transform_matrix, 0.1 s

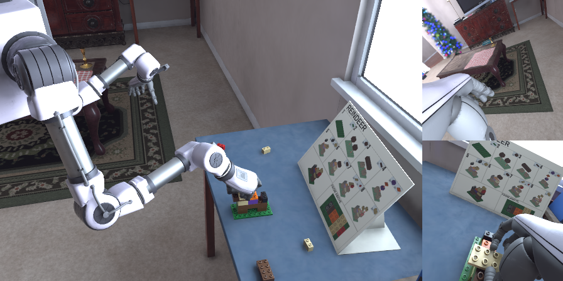R 471 -397 827, 12 17 -98, 78 -63 -1, 15, tips 15 25 108, 23 65 110, 5 45 64, -12 42 57, -28 39 52. L 520 273 865, 13 1 -99, 4 -100 0, 96, tips 15 12 123, 26 -105 124, 5 -106 125, -16 -106 122, -40 -102 103. Base. Camera -128 -1023 1664, 49 64 -59, 79 -62 -2
right matrix: 0.617 0.777 0.125 0.471 0.759 -0.630 0.166 -0.397 0.207 -0.008 -0.978 0.827; gripper: 0.015; thumb: 0.015 0.025 0.108; index: 0.023 0.065 0.110; middle: 0.005 0.045 0.064; ring: -0.012 0.042 0.057; little: -0.028 0.039 0.052
left matrix: 0.991 0.043 0.125 0.520 0.042 -0.999 0.006 0.273 0.125 -0.001 -0.992 0.865; gripper: 0.096; thumb: 0.015 0.012 0.123; index: 0.026 -0.105 0.124; middle: 0.005 -0.106 0.125; ring: -0.016 -0.106 0.122; little: -0.040 -0.102 0.103
base: 0.000 0.000 0.000

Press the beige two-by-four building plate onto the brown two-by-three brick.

right matrix: 0.619 0.777 0.113 0.469 0.764 -0.630 0.142 -0.397 0.182 -0.002 -0.983 0.823; gripper: 0.000; thumb: 0.016 0.028 0.107; index: 0.023 0.062 0.107; little: -0.027 0.040 0.052
left matrix: 0.991 0.043 0.125 0.520 0.042 -0.999 0.005 0.273 0.125 0.000 -0.992 0.865
